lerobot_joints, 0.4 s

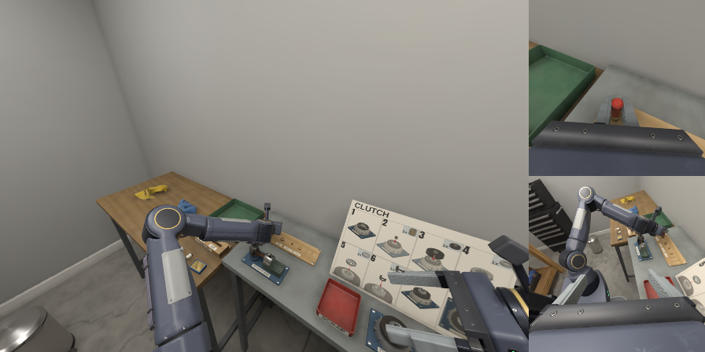R joints -45 -9 -28 107 33 73 109, 310 -58 1226, -3 84 -54, 98 -8 -17, 110. L joints 50 46 55 105 50 -47 93, 621 352 961, 78 26 -57, 32 -95 0, 17. Torso joints 511. Base. Camera 50 48 1554, 76 46 -46, 52 -86 0
{"right_j1.pos": -44.8, "right_j2.pos": -9.3, "right_j3.pos": -27.8, "right_j4.pos": 107.5, "right_j5.pos": 33.0, "right_j6.pos": 73.3, "right_j7.pos": 109.4, "right_grip.pos": 100, "left_j1.pos": 50.3, "left_j2.pos": 45.6, "left_j3.pos": 55.1, "left_j4.pos": 104.5, "left_j5.pos": 50.2, "left_j6.pos": -46.9, "left_j7.pos": 92.6, "left_grip.pos": 15, "t1.pos": 510.8, "forward.pos": 0.0, "left.pos": 0.0, "turn_left.pos": 0.0}

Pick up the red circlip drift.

{"right_j1.pos": -44.8, "right_j2.pos": -9.4, "right_j3.pos": -27.8, "right_j4.pos": 107.5, "right_j5.pos": 33.0, "right_j6.pos": 73.3, "right_j7.pos": 109.4, "right_grip.pos": 100, "left_j1.pos": 50.4, "left_j2.pos": 40.8, "left_j3.pos": 56.5, "left_j4.pos": 105.5, "left_j5.pos": 55.7, "left_j6.pos": -46.0, "left_j7.pos": 90.4, "left_grip.pos": 0, "t1.pos": 510.9, "forward.pos": 0.0, "left.pos": 0.0, "turn_left.pos": 0.0}
